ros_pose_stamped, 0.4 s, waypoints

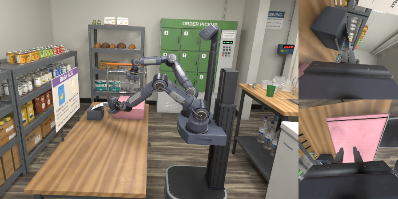R 576 -232 181, 17 15 -98, -99 -2 -17, 29. L 740 30 115, 79 -59 -16, 21 2 98, 0. Base. Camera 382 1615 666, 2 -95 -30, -100 -3 4
right_pose: {position: {x: 0.5756, y: -0.2320, z: 0.1813}, orientation: {x: -0.714, y: 0.691, z: -0.008, w: 0.111}}
right_gripper: {position: 0.0295}
left_pose: {position: {x: 0.7397, y: 0.0302, z: 0.1152}, orientation: {x: 0.656, y: 0.387, z: 0.248, w: 0.598}}
left_gripper: {position: 0.0003}
base: {forward: 0.0000, left: 0.0000, turn_left: 0.000}

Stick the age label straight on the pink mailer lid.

left_pose: {position: {x: 0.7345, y: 0.0299, z: 0.1489}, orientation: {x: 0.656, y: 0.387, z: 0.249, w: 0.599}}
left_gripper: {position: 0.0000}
base: {forward: 0.0001, left: -0.0002, turn_left: 0.000}
